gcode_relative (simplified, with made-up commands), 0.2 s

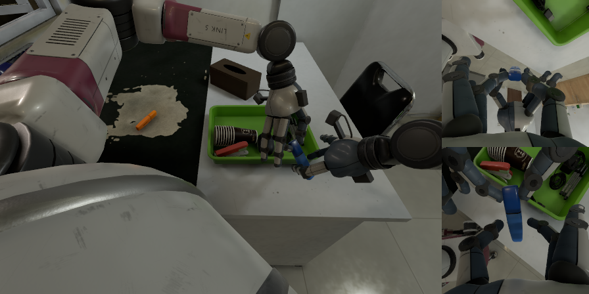R 537 132 141, 5 61 -79, 100 -9 -1, 41, tips 0 -30 144, 23 93 137, 0 29 146, -23 93 137. L 539 178 174, -2 -48 -88, 99 -13 5, 18, tips 0 18 144, 23 -81 144, 0 -18 146, -23 -82 144. Camera 173 57 540, 46 48 -75, 72 -69 0

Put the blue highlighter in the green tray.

T1 G91 G1 X-0.7 Y-2.0 Z2.1 A0.0 B0.0 C0.0 S42.3
T2 G91 G1 X0.0 Y0.0 Z0.0 A0.0 B0.0 C0.0 S3.3
